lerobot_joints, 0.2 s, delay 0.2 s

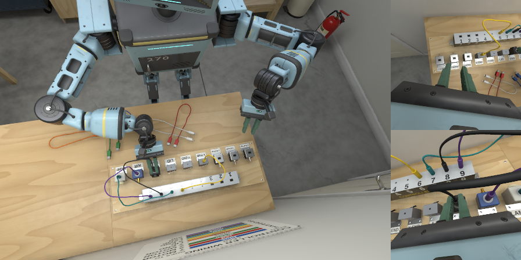R joints 100 39 -99 118 24 -75 91, 552 -143 933, 76 2 -65, 2 -100 -1, 13. L joints 116 63 -80 123 80 -78 43, 492 249 1096, 48 -17 -86, -33 -94 0, 24. Torso joints 454. Base. Camera 706 -72 1847, -31 14 -94, 19 98 9
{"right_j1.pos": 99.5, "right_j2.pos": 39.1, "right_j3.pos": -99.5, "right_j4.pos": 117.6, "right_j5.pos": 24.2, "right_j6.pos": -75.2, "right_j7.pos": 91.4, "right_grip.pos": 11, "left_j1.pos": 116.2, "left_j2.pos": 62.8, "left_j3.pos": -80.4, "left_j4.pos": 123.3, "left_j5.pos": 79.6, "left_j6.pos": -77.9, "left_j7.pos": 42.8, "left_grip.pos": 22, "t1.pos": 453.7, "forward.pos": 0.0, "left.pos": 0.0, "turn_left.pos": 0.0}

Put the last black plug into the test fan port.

{"right_j1.pos": 99.3, "right_j2.pos": 39.1, "right_j3.pos": -99.4, "right_j4.pos": 117.4, "right_j5.pos": 24.7, "right_j6.pos": -75.1, "right_j7.pos": 91.2, "right_grip.pos": 0, "left_j1.pos": 116.4, "left_j2.pos": 62.7, "left_j3.pos": -80.3, "left_j4.pos": 123.2, "left_j5.pos": 79.7, "left_j6.pos": -78.1, "left_j7.pos": 42.7, "left_grip.pos": 22, "t1.pos": 453.0, "forward.pos": 0.0, "left.pos": 0.0, "turn_left.pos": 0.0}
